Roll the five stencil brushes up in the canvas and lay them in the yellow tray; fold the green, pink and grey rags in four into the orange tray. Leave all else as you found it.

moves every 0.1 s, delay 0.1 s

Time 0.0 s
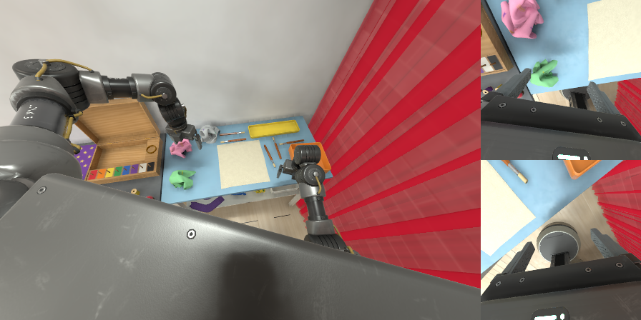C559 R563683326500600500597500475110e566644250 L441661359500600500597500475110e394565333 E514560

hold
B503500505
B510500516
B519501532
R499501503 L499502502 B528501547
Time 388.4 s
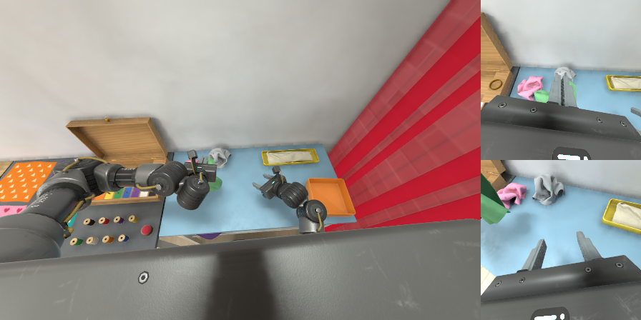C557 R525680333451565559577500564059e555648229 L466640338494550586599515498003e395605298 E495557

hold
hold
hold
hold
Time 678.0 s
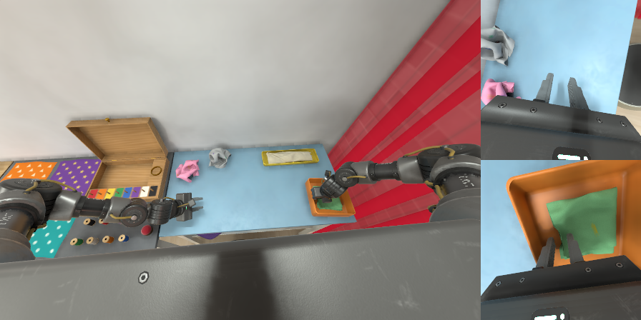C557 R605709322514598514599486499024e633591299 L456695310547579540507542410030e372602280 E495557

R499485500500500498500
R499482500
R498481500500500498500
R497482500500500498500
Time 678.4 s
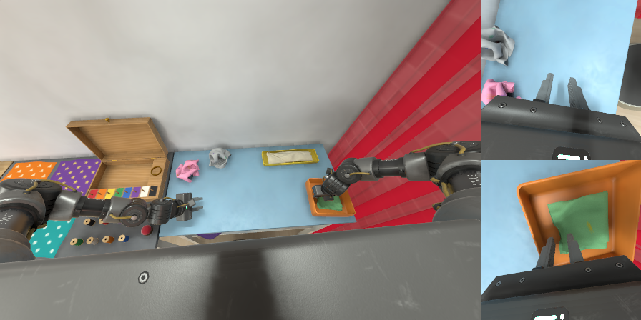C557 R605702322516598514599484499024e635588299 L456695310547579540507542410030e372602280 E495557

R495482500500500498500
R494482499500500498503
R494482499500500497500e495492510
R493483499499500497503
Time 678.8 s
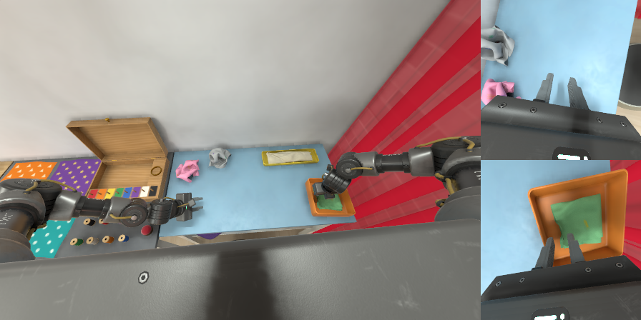C557 R603694322518597514598482499027e636585300 L456695310547579540507542410030e372602280 E495557

R492483499499500497500
R492483499500500497500
R494486499
R495489499500500498500
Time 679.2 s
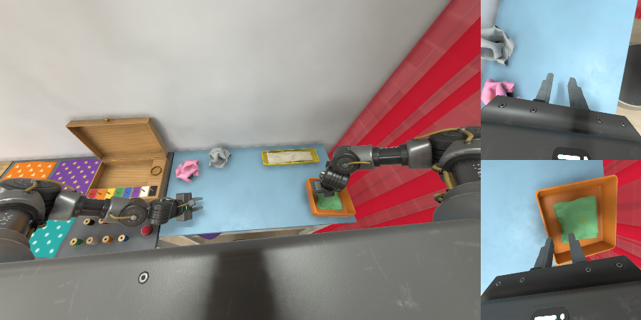C557 R600687321522596514597477499029e633582304 L456695310547579540507542409030e372601280 E495557

R497493499
R498497500
hold
R500499500
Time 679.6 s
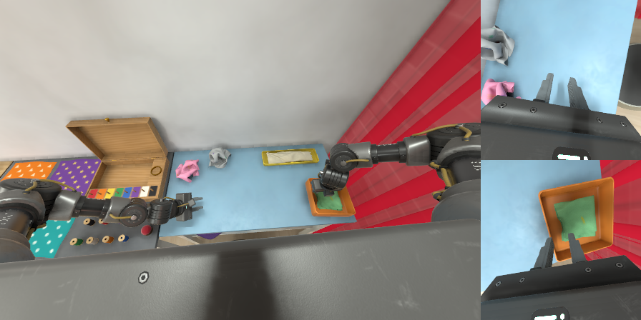C557 R598685321524596514597476499029e632581306 L456695310547579540507542410030e372601280 E495557

hold
hold
R498500500
R495500500500499500500
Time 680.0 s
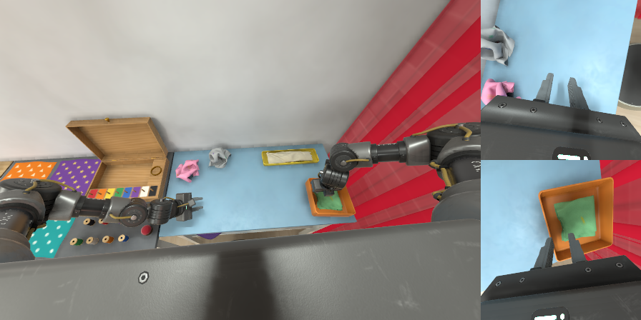C557 R598684321524596514597476499029e632580306 L456695310547579540507542410030e372601280 E495557

R488499501499496501500 L500499501500499500500
R480497502498492501500 L499499502499499500500
R470496502498489501500 L499499504498498500500
R463496503498487502500e476502519 L499499505498497500500
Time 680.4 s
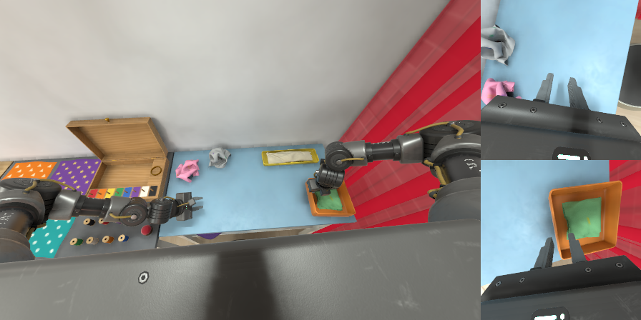C557 R592684322521597514597477508029e629581309 L456695311547579540508541409030e372601280 E495557

R459495504498486502500e473501521 L498498507497496501500
R458495503498485502500e472502520 L498497508497495501503
R460496502498485502500e474503517 L498497509496495501500
R462496503498485503500e476502514 L498498509495494501500
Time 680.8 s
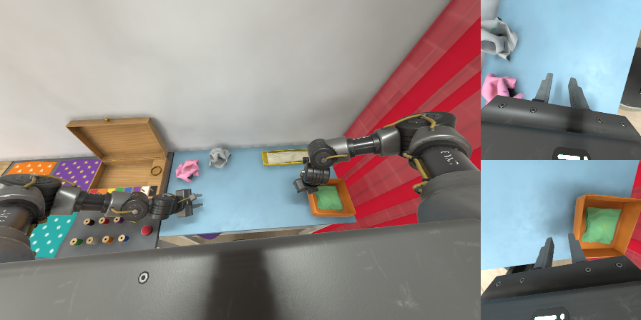C557 R575682323516598515594480528029e618582317 L455694313543581540514537408033e373600282 E495557

R466496502499485504500e482500510 L498497511495494501500
R470497501500486505500 L498497510495494501500
R473498501501486506500 L498496511495493501500
R474499501501485507500 L498497511495492501500
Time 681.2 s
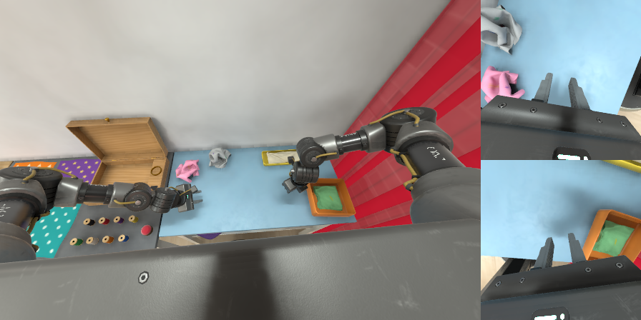C557 R561680324507598517587486548029e610583321 L454693318539584537522531407033e374597286 E495557

R475499500501485507500 L498497512495493502500
R476499500502485507500 L498497511495493502500
R476499500502485507500 L498497511495493501500
R476499500501485507500 L497497511495493501503
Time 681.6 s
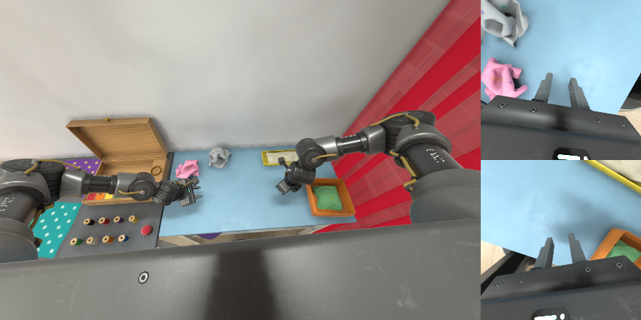C557 R551680324493598519575493566029e611584320 L453692323533588535531525408033e376595290 E495557

R476498500501485507500 L497497511495493501500
R476498500502485508500 L497498511496493502500
R477499500502486508500e505503496 L497499512496493502500
R478499499503487509500e505504495 L497499511496493502500
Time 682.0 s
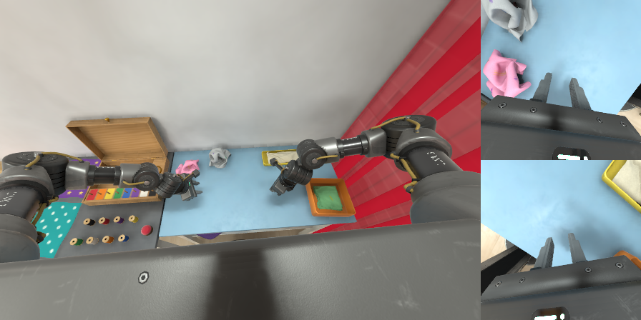C557 R540680324479596517559498581029e612586319 L452691328528590532540519411036e379593294 E495557

R479499498503488510500 L497500512496493502500
R481499497504490512500 L497501512496492502500
R482498498505491513500 L498501512497492502500
R483499497506492514500 L498501511497492502500
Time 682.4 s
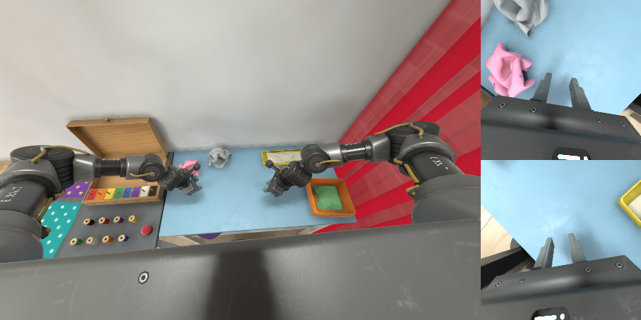C557 R532679323462591517545502589029e616589316 L451691333523593530550515415036e383592297 E495557

R484499497506492514500 L497501511497492502500
R484498497505492514500 L497501511497493502503
R484498498505492514500 L496501512497492502500
R484499497506493514500 L497501513497492501500e512497510
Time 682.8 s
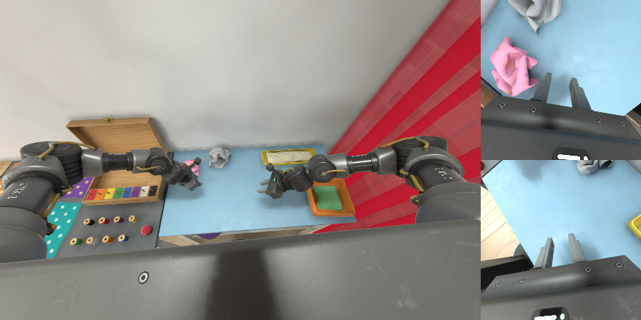C557 R524679322443580518533502594029e621595308 L449691338517595528559513420039e386592301 E495557

R485498497506494514500 L497502512497492502500
R486498497505494514500 L497501511497493502500
R488498497504496515500 L498501510497493502500
R489499497504497516500 L497501510497493502500
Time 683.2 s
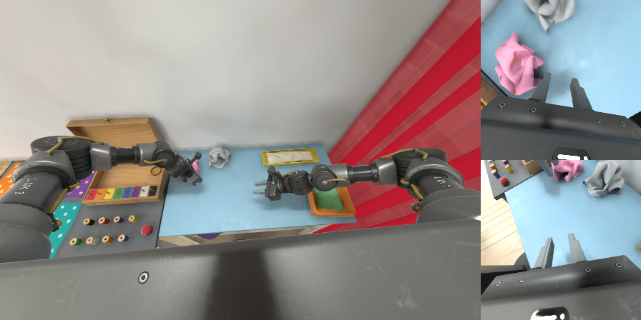C557 R518678321427566518524501597029e624600303 L448692342512596525567511427039e391591304 E495557

R489499497504498516500e500515487 L497501509497493501500
R490498498504499516500e497515488 L497500509497494501500
R491498498504499516500e496516488 L498501508498495501500
R492498497504499516500 L499501506499496501500
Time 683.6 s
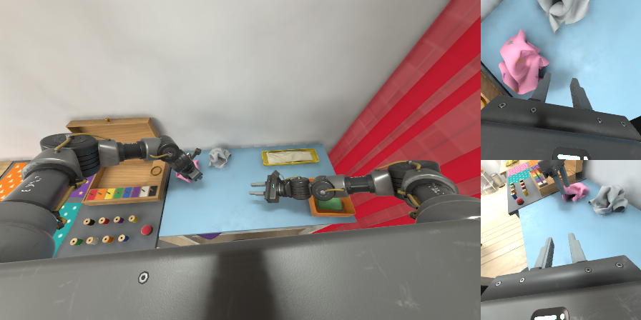C557 R514678320413546519521500598029e624607297 L447692347508597522574509433039e395591307 E495557

R493498498503499513500 L499501503499497501500
R495498498502500510500 L499500503
R496499498501500507500
hold
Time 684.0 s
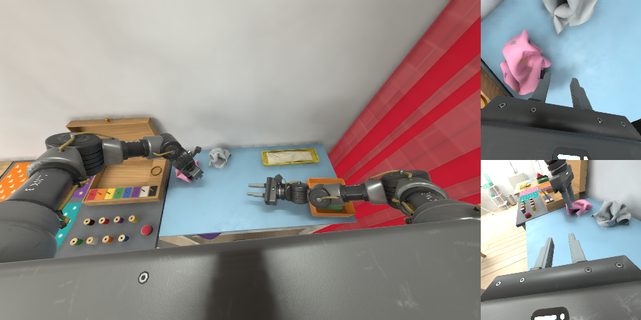C557 R511677319406529519520500598029e622613293 L446693348506598521576509436039e397591308 E495557

hold
hold
L500500500500501501500
L500500501500502501500
L500500502500506501500
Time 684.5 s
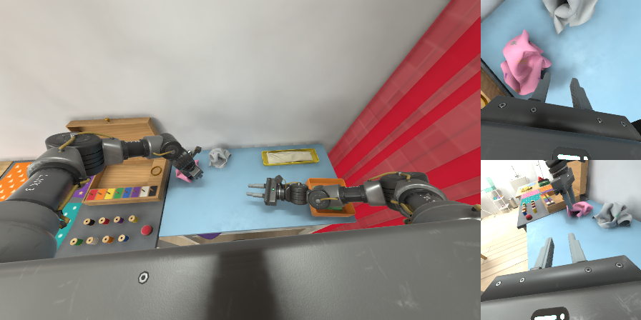C557 R511677319406528519520500598029e621614292 L447693348506598521575510435039e397591308 E495557

L499500502500511502500
L499499503500514503500
L499499504500516504500
L499499504500518504500
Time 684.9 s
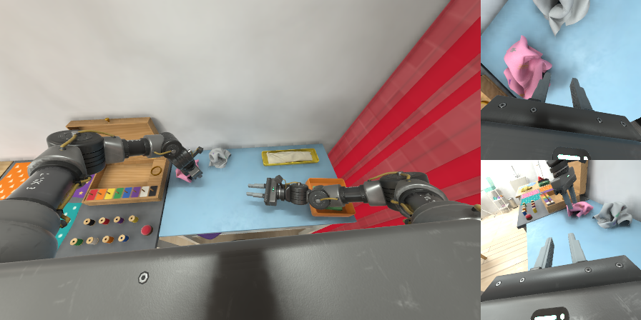C557 R511677319406528519520500598029e621614292 L446693349506598520565512425039e398590309 E495557

L500500503500518504500
L499499504501518504500
L499500504501519504500e506491506
L499500504500519504500
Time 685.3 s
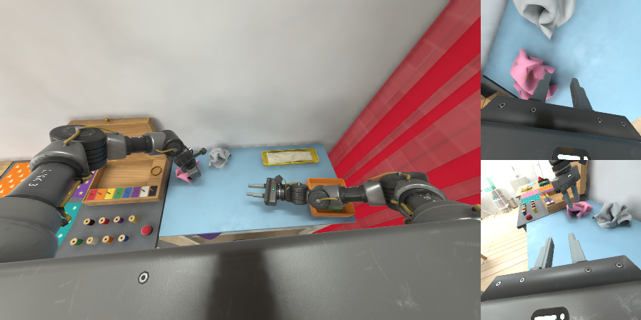C557 R511677319406528519520500598029e621614292 L446693351505598519543515411039e400588311 E495557

L499499504500518504500
L499499504500518504500
L499500503500518504497
L499499504501518504500
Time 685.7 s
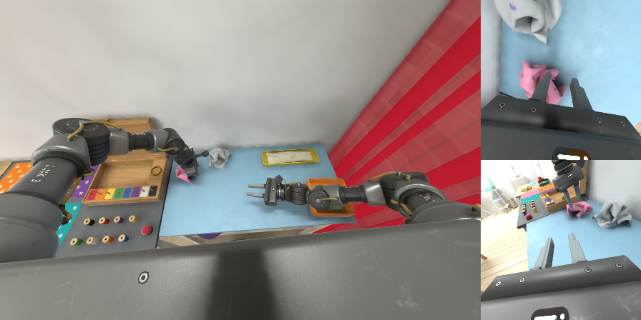C557 R511677319406528519520500598029e621614292 L446693352505598518516517403039e403584313 E495557

L499499504501518504500
L499500504500518504500
L499500504500518504500
L499499504500518504500
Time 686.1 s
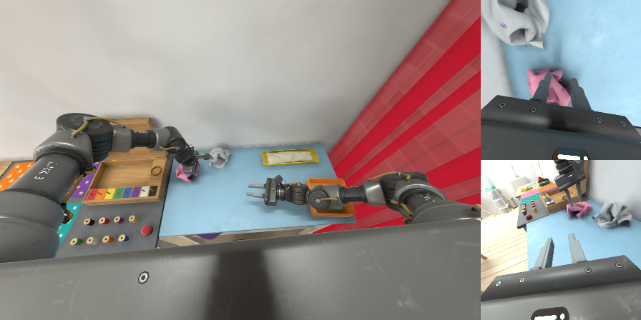C557 R511677319406528519520500598029e621614292 L445693354504598518489518402036e406583315 E495557

L499499504500518504500e504499502
L499500504501518504500e501501500
L499501503500518503500e501500500
L499500504500518503500
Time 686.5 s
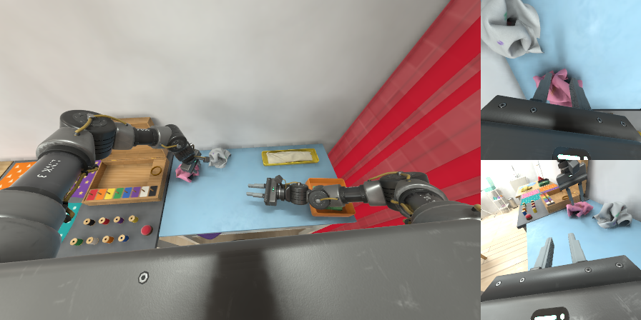C557 R511677319406528519520500598029e621614292 L445692356503598517462517409036e407582316 E495557

L500500504500518503500e503501501
L499501504500518504500e502504499
L498502503500518503497e502503500
L499502503500519503500e503502500
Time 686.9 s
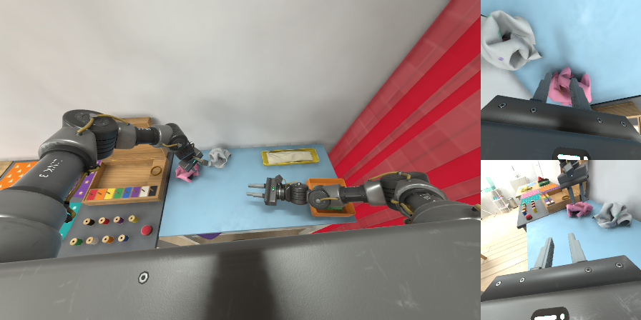C557 R511677319406528519520500598029e621614292 L444693358502599516439514422036e409582316 E495557

L499502503500519503500
L499501503499518503500e504501501
L499501504499518503500
L499502504500519503500
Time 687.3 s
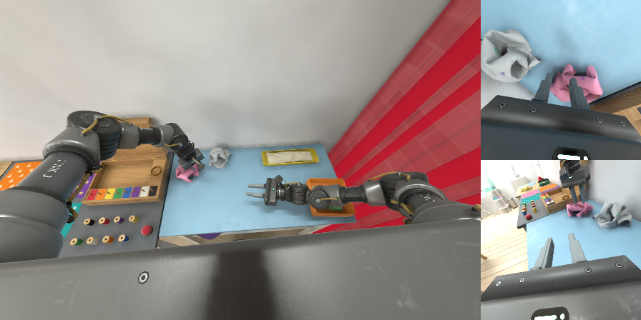C557 R511677319406528519520500598029e621614292 L444694359502599515419511442033e410583316 E495557

L499502504500519503500e504503500
L499502503500518503500e504504500
L499502503500518503500e504503500
L498501503500518503500e502504500
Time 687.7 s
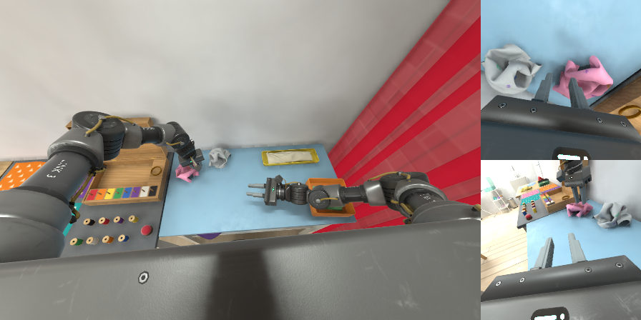C557 R511677319406528519520500598029e621614292 L443695360502599514406507466033e412583317 E495557

L499502503499518503500
L499502503499518503500e506503501
L500501504500518503497
L498502503500519503497
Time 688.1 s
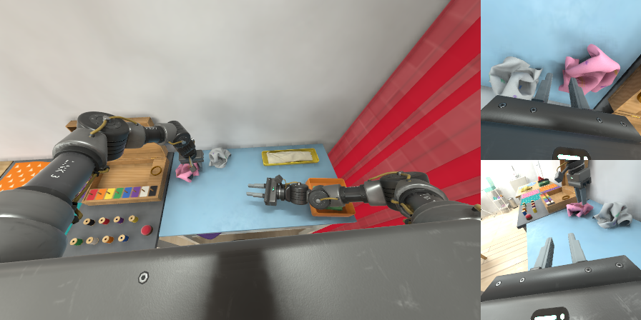C557 R511677319406528519520500598029e621614292 L443695362501599513400502493033e414584317 E495557

L498502503500519503500e505503501
L498502503500518503500
L499502503499517503500e505504499
L499501504500515503500
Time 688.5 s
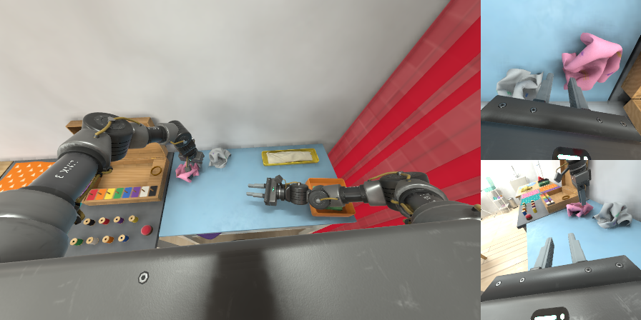C557 R511677319406528519520500598029e621614292 L442696363500599512402498520030e416585317 E495557

L499501502500513502500
L499500502500508501500
L500500501500504501500
L500500500500502501500
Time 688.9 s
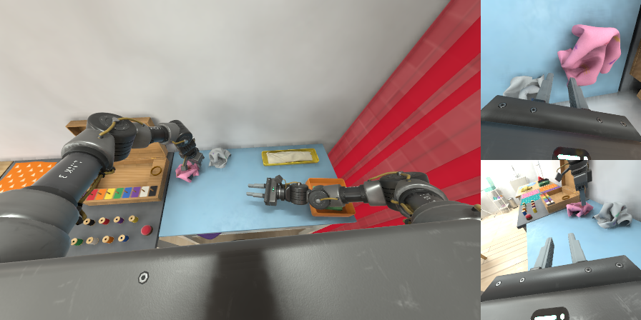C557 R511677319406528519520500598029e621614292 L442696365500599512408495538030e418585318 E495557

hold
hold
hold
L501501500
L502503500499499500500
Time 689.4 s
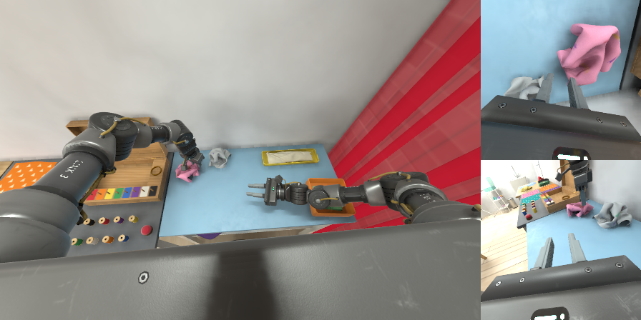C557 R511677319406528519520500598029e621614292 L442697365499599512408494539030e419585318 E495557

L505505499499499501500
L507507499499498502500
L510509499498498502500
L510510499498497502500
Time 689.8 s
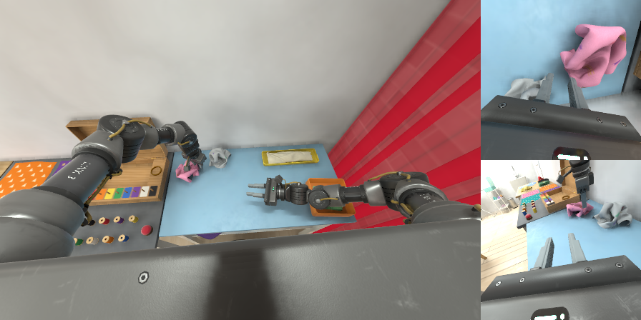C557 R511677319406528519520500598029e621614292 L444699364497599510408493538030e423587318 E495557

L509510499499498502500
L507510499499498502500
L504512499
L502513500
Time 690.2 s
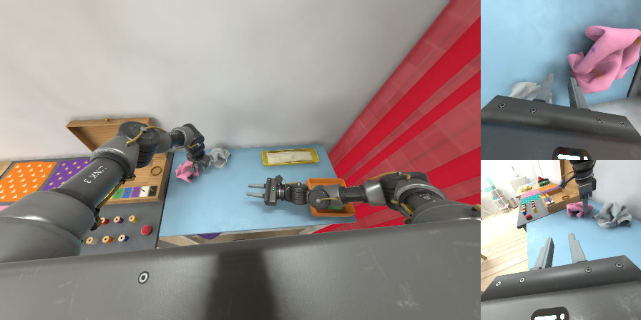C557 R511677319406528519520500598029e621614292 L448703364494600508407492535030e431592317 E495557

L500514500
L499514501
L499514500
L498511500
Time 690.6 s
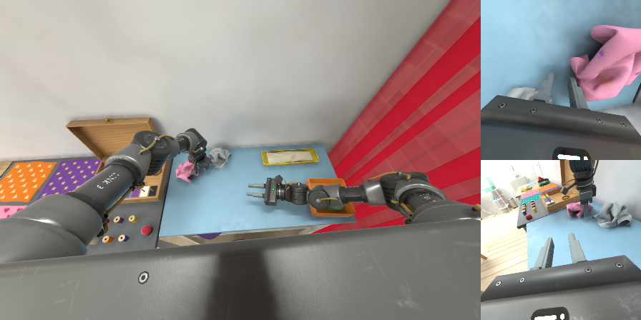C557 R511677319406528519520500598029e621614292 L448710364494600508407492535030e438598314 E495557

L497507501
L495504502
L494501502e506508495
L494500503e506506496
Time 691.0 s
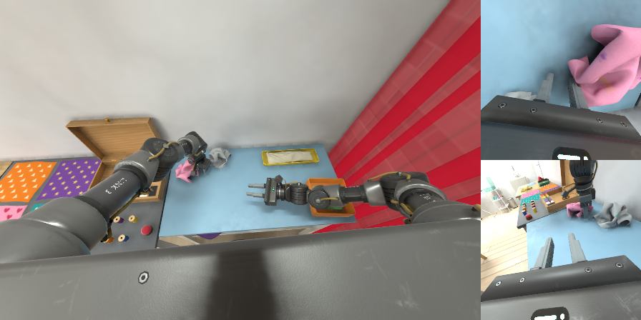C557 R511677319406528519520500598029e621614292 L446712365494600508407492535030e442603312 E495557

L494501502e504504497
L494500502e503503498
L494500502e501502499
L494500503e500502499
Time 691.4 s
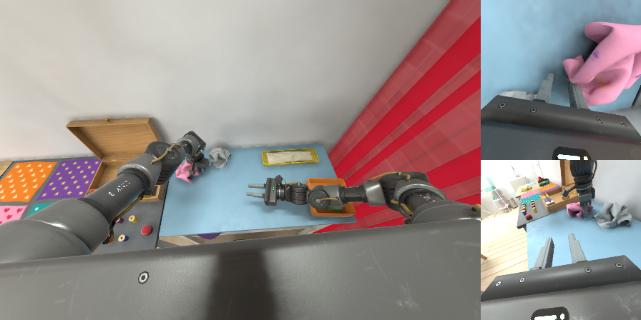C557 R511677319406528519520500598029e621614292 L444712366494600508407492535030e443605310 E495557

L494500503e501502499
L494500502
L496500501
L497501501
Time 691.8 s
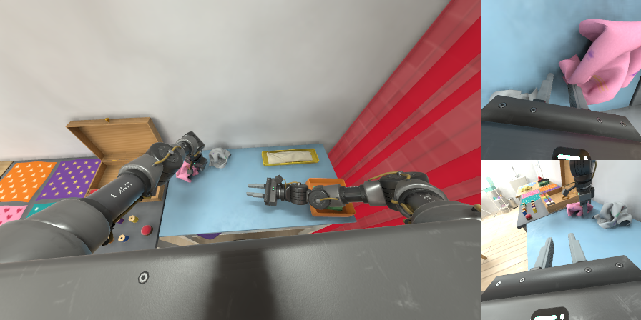C557 R511677319406528519520500598029e621614292 L441712367494600508407492535030e444606310 E495557

hold
hold
hold
L498501499502500499500
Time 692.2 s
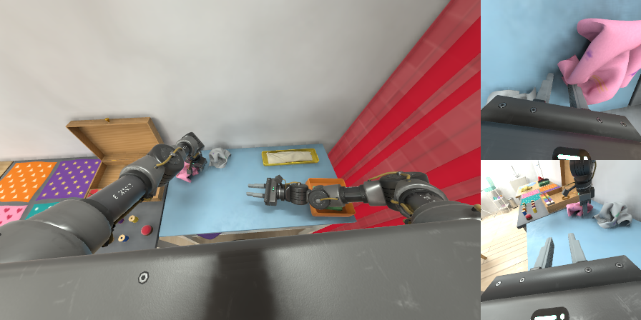C557 R511677319406528519520500598029e621614292 L441713367494600508407492535030e444607309 E495557

L497501500503500499500
L495500502504500499500
L496500502504501498500
L497500502
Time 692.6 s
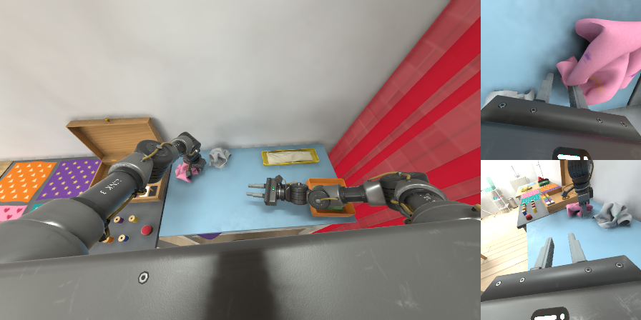C557 R511677319406528519520500598029e621614292 L440713367495599512407491534030e437604311 E495557

L499502500501500499500
hold
hold
hold
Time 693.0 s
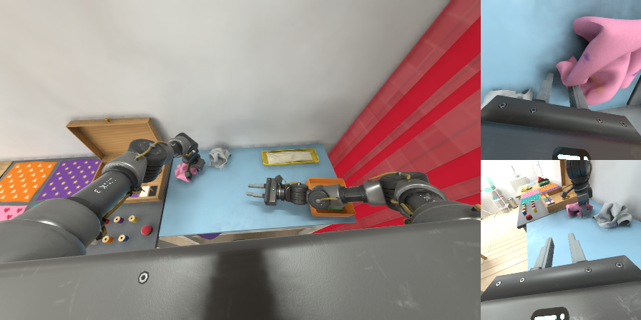C557 R511677319406528519520500598029e621614292 L439714367497599514407492535030e433604311 E495557

hold
L500501500
L500502500
hold
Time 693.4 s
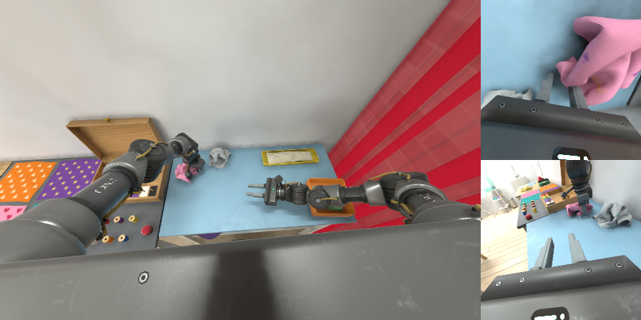C557 R511677319406528519520500598029e621614292 L439714367497599514407492535030e434604311 E495557

L500502500
L499502501500500500494
L498502501
L495502502500500501493
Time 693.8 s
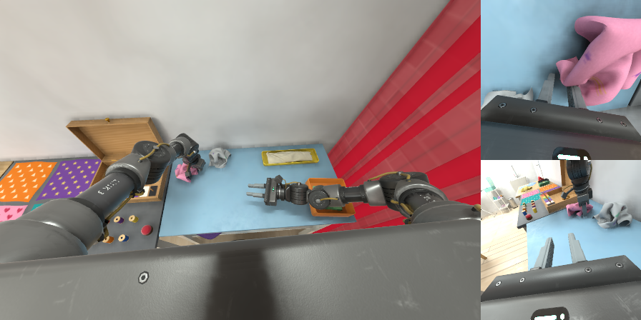C557 R511677319406528519520500598029e621614293 L439714368497599514407492535025e435605311 E495557

L495502502
L494501502501500500481
L490501503
L492502503500500500500
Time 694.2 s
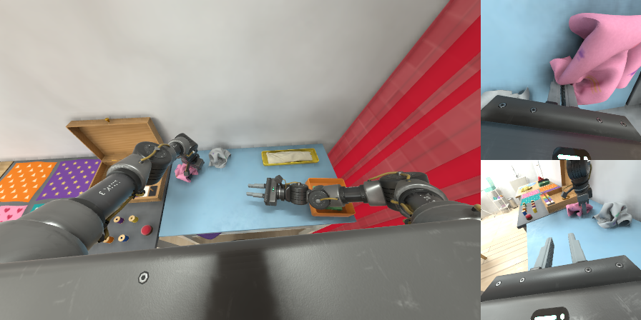C557 R511677319406528519520500598029e621614292 L437714368496599514407492535000e435605310 E495557

hold
hold
L500502499
hold
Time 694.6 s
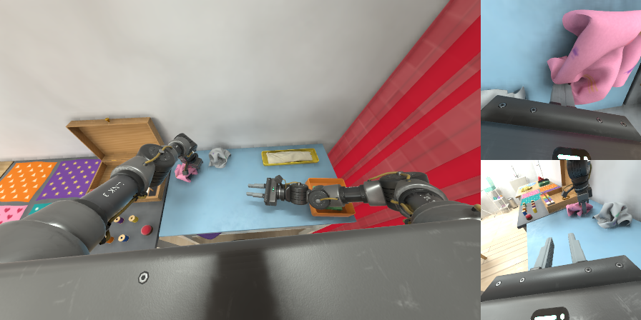C557 R511677319406528519520500598029e621614293 L435714369496599514407491535000e437607309 E495557

hold
hold
L501502499
L502501498
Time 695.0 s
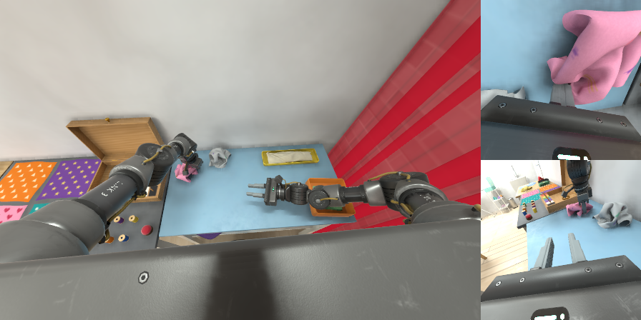C557 R511677319406528519520500598029e621614292 L436714369496599514407491535000e437606310 E495557

L505502496
L507502495
L510502494
L511502494
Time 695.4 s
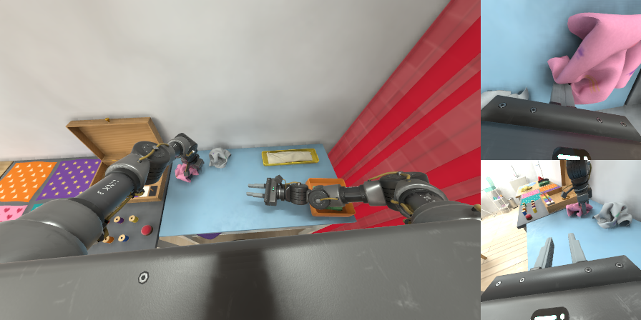C557 R511677319406528519520500598029e621614292 L438714368496599514407491535000e435605310 E495557

L512502494
L513502493
L513502493
L512502493
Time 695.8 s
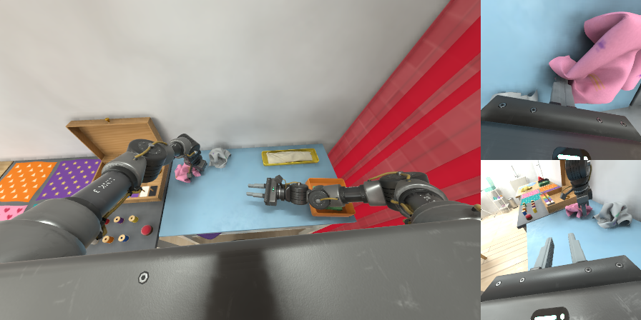C557 R511677319406528519520500598029e621614292 L442714366496599514407491535000e433604311 E495557

L512503493
L512503493
L511502493
L508503495
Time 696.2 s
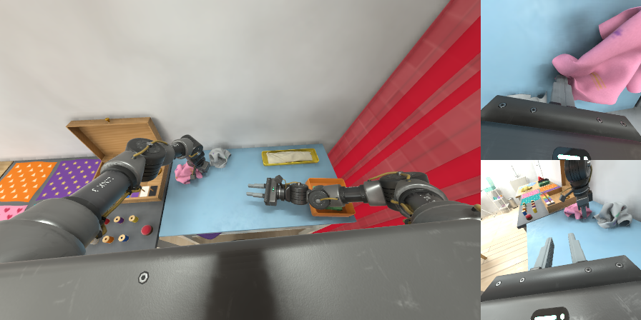C557 R511677319406528519520500598029e621614293 L447714364496599515407491535000e432603312 E495557

L506503497
L505502497
hold
hold
